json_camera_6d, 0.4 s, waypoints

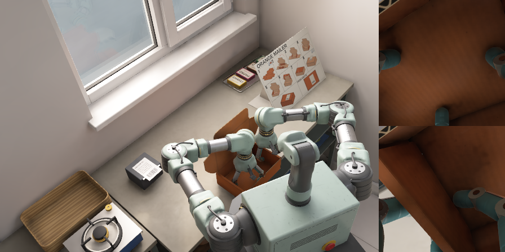R 337 130 1613, 13 70 70, -96 -10 27, 24, tips 0 -23 145, 20 11 143, -13 2 146. L 240 220 1558, 13 69 71, -70 57 -43, 98, tips 0 60 147, 49 -29 146, -46 -27 147. Base. Camera 1291, -13 -70 -70
{"right": {"position": [0.337, 0.130, 1.613], "rotation": [-0.261, 0.705, -0.659, -0.957, -0.097, 0.275], "gripper": 0.024, "thumb": [0.000, -0.023, 0.145], "index": [0.020, 0.011, 0.143], "middle": [-0.013, 0.002, 0.146]}, "left": {"position": [0.240, 0.220, 1.558], "rotation": [0.698, 0.442, -0.563, -0.704, 0.568, -0.427], "gripper": 0.098, "thumb": [0.000, 0.060, 0.147], "index": [0.049, -0.029, 0.146], "middle": [-0.046, -0.027, 0.147]}, "base": [0.000, 0.000, 0.000]}

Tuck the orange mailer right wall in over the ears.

{"right": {"position": [0.337, 0.128, 1.612], "rotation": [-0.262, 0.704, -0.660, -0.956, -0.097, 0.276], "gripper": 0.035, "thumb": [0.000, -0.026, 0.147], "index": [0.022, 0.013, 0.146], "middle": [-0.023, 0.013, 0.146]}, "left": {"position": [0.239, 0.231, 1.568], "rotation": [0.698, 0.438, -0.566, -0.705, 0.559, -0.436], "gripper": 0.111, "thumb": [0.000, 0.064, 0.147], "index": [0.054, -0.031, 0.147], "middle": [-0.055, -0.032, 0.147]}, "base": [0.000, 0.000, 0.000]}
